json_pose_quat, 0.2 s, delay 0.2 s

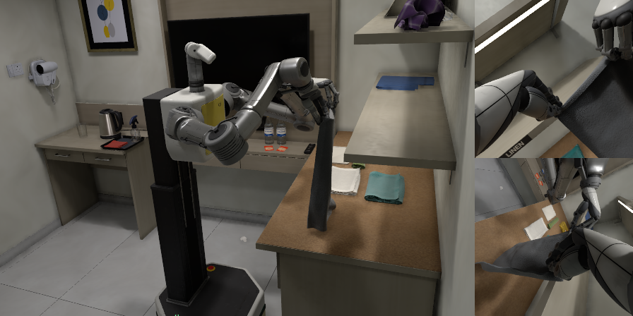R 596 -111 450, 45 0 -89, -14 99 -8, 0, tips 19 51 131, 26 58 135, 5 59 135, -11 53 131. L 598 92 451, 51 -11 -86, -83 19 -52, 0, tips 18 -45 135, 26 -57 136, 6 -59 135, -11 -51 131. Base. Camera 884 -1544 887, -37 86 -36, 93 37 -7
{"right": {"position": [0.596, -0.111, 0.450], "rotation": [0.230, -0.079, 0.970, -0.021], "gripper": 0.000, "thumb": [0.019, 0.051, 0.131], "index": [0.026, 0.058, 0.135], "middle": [0.005, 0.059, 0.135], "ring": [-0.011, 0.053, 0.131]}, "left": {"position": [0.598, 0.092, 0.451], "rotation": [0.169, -0.602, 0.752, -0.209], "gripper": 0.000, "thumb": [0.018, -0.045, 0.135], "index": [0.026, -0.057, 0.136], "middle": [0.006, -0.059, 0.135], "ring": [-0.011, -0.051, 0.131]}, "base": [0.000, 0.000, 0.000]}

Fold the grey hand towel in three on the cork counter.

{"right": {"position": [0.629, -0.111, 0.421], "rotation": [0.249, -0.075, 0.965, -0.022], "thumb": [0.021, 0.073, 0.119], "index": [0.022, 0.042, 0.128], "middle": [0.005, 0.048, 0.130], "ring": [-0.011, 0.050, 0.130]}, "left": {"position": [0.631, 0.093, 0.422], "rotation": [0.163, -0.604, 0.754, -0.201], "thumb": [0.022, -0.079, 0.118], "index": [0.020, -0.034, 0.126], "middle": [0.006, -0.050, 0.130], "ring": [-0.011, -0.052, 0.131]}}
